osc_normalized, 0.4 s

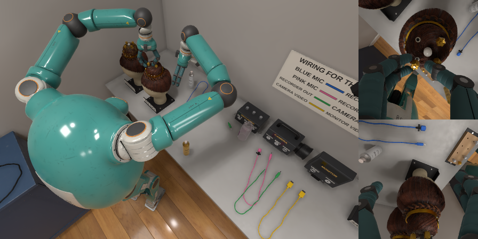R 496 -147 281, -1 20 -98, -100 -6 0, 122, tips 0 -70 145, 12 69 146, -12 70 146. L 459 15 327, -1 8 -100, 39 -92 -8, 20, tips 0 19 145, 12 -18 146, -12 -18 147. Base. Camera -142 -478 948, 48 27 -84, 44 -90 -4

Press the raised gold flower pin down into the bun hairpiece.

[0.000, 0.000, 0.000, 0.000, 0.000, 0.000, -0.94, 0.000, 0.000, 0.000, 0.000, 0.000, 0.000, 0.000, 0.000, 0.000, -0.001, 0.004, 0.069, -0.056, -0.002, 0.000, 0.67, 0.000, 0.000, 0.000, 0.000, 0.007, 0.002, 0.000, 0.008, -0.001, 0.000, 0.000, 0.000]
